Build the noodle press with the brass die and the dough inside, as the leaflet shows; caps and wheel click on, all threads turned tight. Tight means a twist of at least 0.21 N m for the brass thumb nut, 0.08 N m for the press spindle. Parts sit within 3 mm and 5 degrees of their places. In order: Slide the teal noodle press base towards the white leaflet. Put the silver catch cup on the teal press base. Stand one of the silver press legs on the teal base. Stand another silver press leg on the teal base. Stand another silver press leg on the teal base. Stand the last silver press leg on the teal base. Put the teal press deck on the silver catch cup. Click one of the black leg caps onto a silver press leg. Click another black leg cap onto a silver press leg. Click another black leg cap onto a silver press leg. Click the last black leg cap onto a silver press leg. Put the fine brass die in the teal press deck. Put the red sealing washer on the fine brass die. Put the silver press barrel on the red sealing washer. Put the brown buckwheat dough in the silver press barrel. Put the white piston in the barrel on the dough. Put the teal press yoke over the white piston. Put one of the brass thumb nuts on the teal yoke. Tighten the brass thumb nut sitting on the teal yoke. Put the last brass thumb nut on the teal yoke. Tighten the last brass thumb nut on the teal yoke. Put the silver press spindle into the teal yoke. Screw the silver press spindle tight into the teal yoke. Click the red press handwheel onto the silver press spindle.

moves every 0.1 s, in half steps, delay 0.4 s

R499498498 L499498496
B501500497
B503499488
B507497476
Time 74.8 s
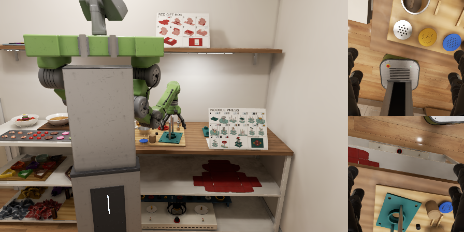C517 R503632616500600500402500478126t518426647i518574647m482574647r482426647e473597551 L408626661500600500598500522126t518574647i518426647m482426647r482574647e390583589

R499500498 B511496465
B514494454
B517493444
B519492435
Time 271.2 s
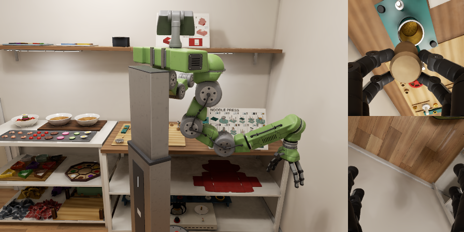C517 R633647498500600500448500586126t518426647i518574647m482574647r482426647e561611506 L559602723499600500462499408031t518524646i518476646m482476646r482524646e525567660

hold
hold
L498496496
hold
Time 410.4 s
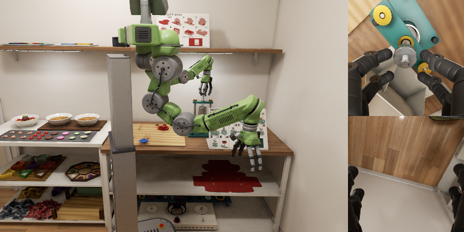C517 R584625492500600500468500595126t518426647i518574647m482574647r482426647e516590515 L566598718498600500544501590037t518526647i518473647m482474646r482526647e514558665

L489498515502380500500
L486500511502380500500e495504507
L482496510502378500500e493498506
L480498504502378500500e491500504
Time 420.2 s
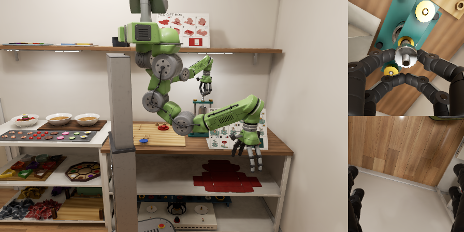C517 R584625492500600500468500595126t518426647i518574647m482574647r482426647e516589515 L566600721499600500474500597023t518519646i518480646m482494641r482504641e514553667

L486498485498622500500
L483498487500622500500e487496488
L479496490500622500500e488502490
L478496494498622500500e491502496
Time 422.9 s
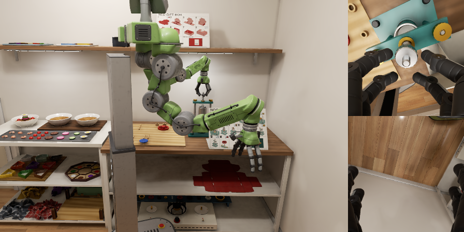C517 R584625492500600500468500595126t518426647i518574647m482574647r482426647e516589515 L560600716499600500595501470038t518528646i518474647m482479645r482520645e508554661

L510498510502386500500
L508498510502386500500
L505498513502386500500
L501498516502386500500
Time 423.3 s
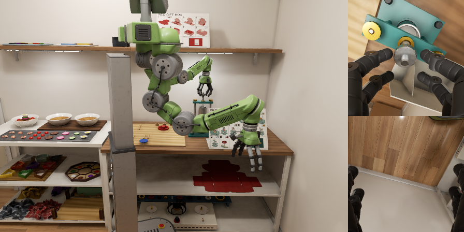C517 R584625492500600500468500595126t518426647i518574647m482574647r482426647e516589515 L564600716499600500581501558037t518527647i518474647m482474647r482526646e512558664

L499498515502386500500
L495498515502386500500
L491498514502386500500
L488498513500386500500
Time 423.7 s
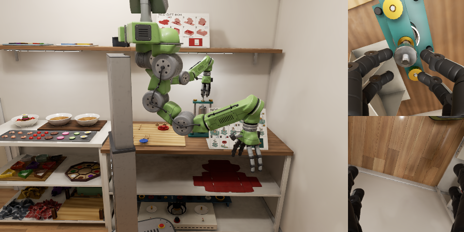C517 R584625492500600500468500595126t518426647i518574647m482574647r482426647e516589515 L566600719499600500513500599037t518527647i518474647m482474647r482526646e515560667

L486498509502388500500
L483496508502388500500
L480498504502386500500
L480496502502386500500
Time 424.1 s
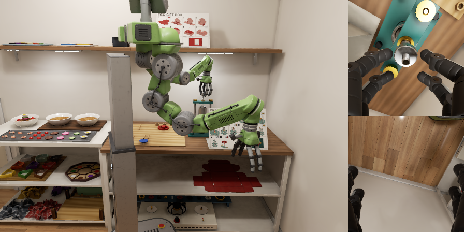C517 R584625492500600500468500595126t518426647i518574647m482574647r482426647e516589515 L565600723498600500444499583037t518527647i518474647m482474647r482526646e515561669

L481498498502386500500
L480498494502386500500
L481498490500386500500
L483498487500388500500
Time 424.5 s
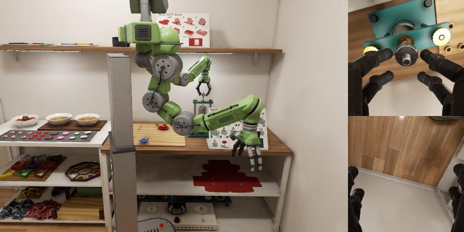C517 R584625492500600500468500595126t518426647i518574647m482574647r482426647e516589515 L562600724499600500401499515037t518527647i518474647m482474647r482526646e514563670

L484496485502396500500
L489498488502432500500
L496498493500472500500
hold
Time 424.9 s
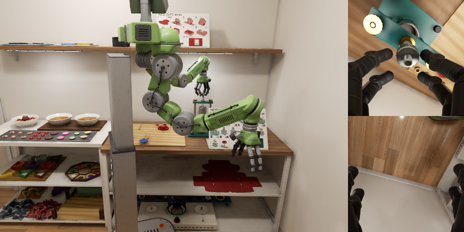C517 R584625492500600500468500595126t518426647i518574647m482574647r482426647e516589515 L559600724499600500422499438037t518527647i518474647m482474647r482526646e512565670

hold
Lt500497500i500504499m500503500r500498500
L496498499500502500500t500492500i500509499m500508500r500492500
Lt500491500m500509500
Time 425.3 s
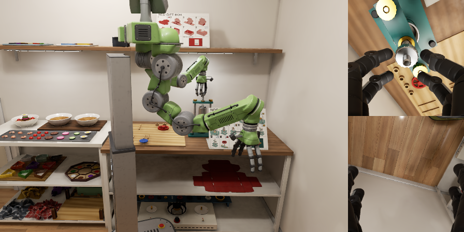C517 R584625492500600500468500595126t518426647i518574647m482574647r482426647e516589515 L558600722499600500453499412037t518527647i518474647m482474647r482526646e510565668

L498498498500508500500t500494498i500510497m500509497r500491497
L501498504500546500500t500487494i500519492m500518492r500482492
L508498508500590500500t500479490i500532484m500528485r500473486
L512498510498612500500t500478489i500533483m500525486r500475487
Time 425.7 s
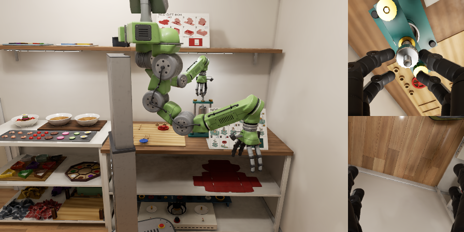C517 R584625492500600500468500595126t518426647i518574647m482574647r482426647e516589515 L557600722499600500452499412027t518522647i518479646m482480647r482521646e510565668

L514496507498614498500t500475489i500535483m500518491r500482491
L513496503500614498500i500534483r500483492
L514496499500614498500
L516496497500614500500
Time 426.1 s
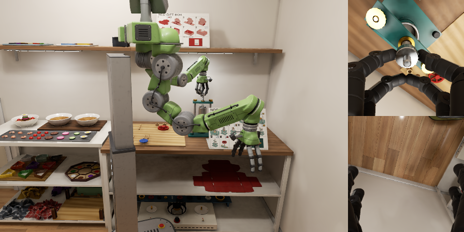C517 R584625492500600500468500595126t518426647i518574647m482574647r482426647e516589515 L559601723498600500420499440024t519521646i518481645m482495640r482506640e511564669

L515496493500614500500
L512496489500614500500
L512496487498616500500
L507496486498614500500
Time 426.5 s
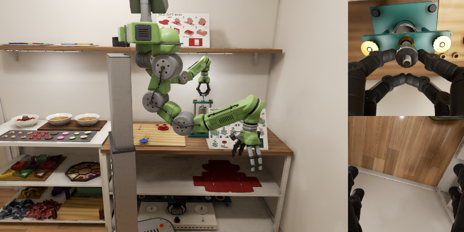C517 R584625492500600500468500595126t518426647i518574647m482574647r482426647e516589515 L563601724499600500404499528023t519520646i518481646m482495641r482505641e513558669

L504496483498614498500
L502496481500616498500
L498498482500616500500
L494496481500614500500
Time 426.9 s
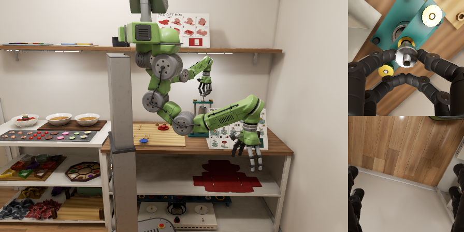C517 R584625492500600500468500595126t518426647i518574647m482574647r482426647e516589515 L565601722499600500456500590023t519520646i518480646m482495641r482505641e514555667

L490496484498614500500
L488498484498614500500t500477490i500536481m500518490
L485498487500616500500
L481496490500616500500e490496490
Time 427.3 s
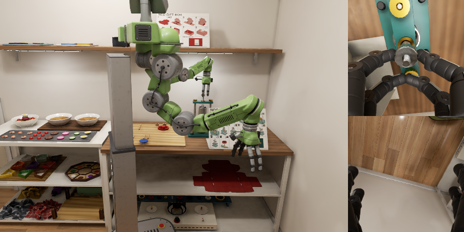C517 R584625492500600500468500595126t518426647i518574647m482574647r482426647e516589515 L566601719499600500527500596023t519519646i518480646m482495641r482505641e513554665

L480496494500616500500e490500494
L481498498500614500500e491500496
L480498500500616500500e492500500
L480496504498616500500e494500501
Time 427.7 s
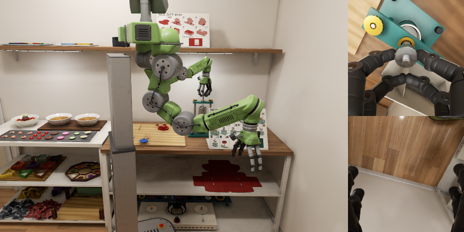C517 R584625492500600500468500595126t518426647i518574647m482574647r482426647e516589515 L563601716499600500589501545023t519520646i518480646m482495641r482505641e510551662

L483498508498616500500e495500505
L486498511500616500500
L488498513500608500500e497494507
L492496508500568500500e501500506
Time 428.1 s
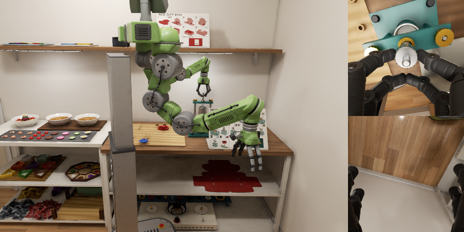C517 R584625492500600500468500595126t518426647i518574647m482574647r482426647e516589515 L559602716499600500589501455023t519520646i518480646m482495641r482505641e507552661

L497496503500526500500
hold
hold
Lt500482493i501528487m500514493r500487493
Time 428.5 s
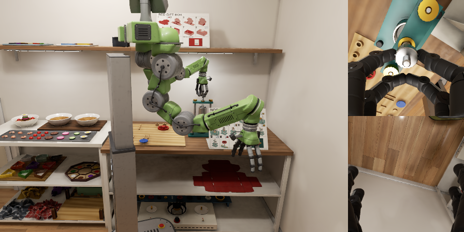C517 R584625492500600500468500595126t518426647i518574647m482574647r482426647e516590515 L557602718499600500539500408023t519520646i518481646m482495641r482505641e506551662

Lt500494498i500510497m500505498r500495498
Lt500501500i500499500m500499500r500501500
L499498496500492500500t500501500r500501500
L502498491500452500500t500501500i500498500m500499500r500502500
L507498486502410500500t500501500i500498500m500498500r500502500
L509500486502390500500t500505499i500495499m500492501r500508501
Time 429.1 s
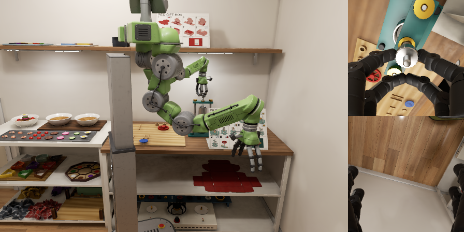C517 R584625492500600500468500595126t518426647i518574647m482574647r482426647e516589515 L557602718499600500537500407025t519522646i518480646m482494642r482506641e506551662

L512500487502386500500t500505500i500495500m500486503r500513503
L512498491502386500500t500503500m500485504r500514504
L515498495500384500500t500500501i500498501m500488504r500511504
L516498497500386500500m500493502r500507502
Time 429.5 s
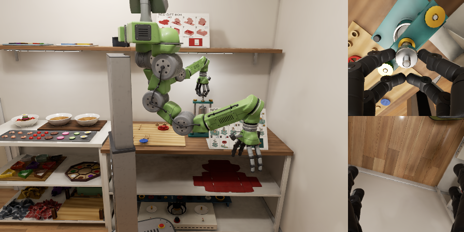C517 R584625492500600500468500595126t518426647i518574647m482574647r482426647e516589515 L559602716499600500579501439031t519524646i518477646m482491642r482510642e507555661

L515498503502386500500m500496501r500504501
L513498505502386500500
L512498508502384500500
L509498512502384500500
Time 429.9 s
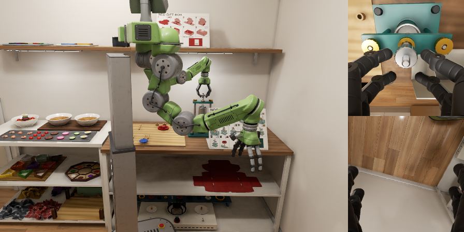C517 R584625492500600500468500595126t518426647i518574647m482574647r482426647e516589515 L562602715499600500598501517037t519527647i518473647m482476646r482524646e510558662

L505498515502386500500
L503498516502386500500
L499498515502384500500r500501501
L495498515502384500500
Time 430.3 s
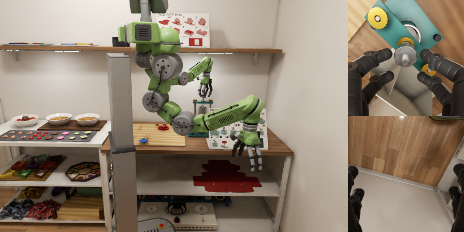C517 R584625492500600500468500595126t518426647i518574647m482574647r482426647e516589515 L565602718499600500554501584037t519526647i518473647m482474646r482525646e514561665

L491498514502386500500m500499500r500501500
L488498513500386500500
L486498511500386500500
L483496508502386500500
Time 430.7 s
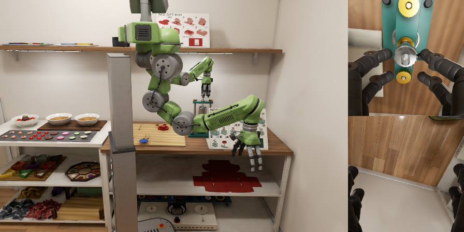C517 R584625492500600500468500595126t518426647i518574647m482574647r482426647e516589515 L566602721499600500474499596037t519526647i518473647m482474646r482526647e515562668

L480498504502384500500
L480498500502384500500
L481498498502386500500
L480498494502386500500
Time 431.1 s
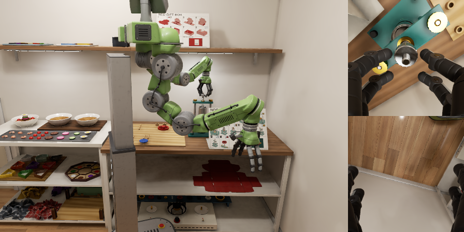C517 R584625492500600500468500595126t518426647i518574647m482574647r482426647e516589515 L564602724499600499417499555037t519526647i518473647m482474646r482527646e515562670

L479498490500386500500
L483496487500386500500
L486498485500394500500
L491498488500430500500
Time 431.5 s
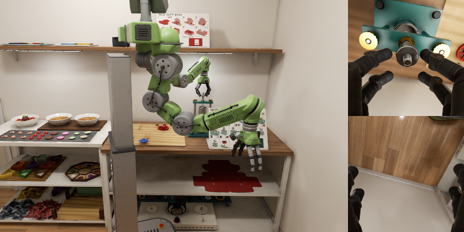C517 R584625492500600500468500595126t518426647i518574647m482574647r482426647e516589515 L560602724499600500403499475037t519526647i518473647m482474646r482527646e513565670

hold
L498498498
hold
Lt500496499i500504499m500502500r500498500
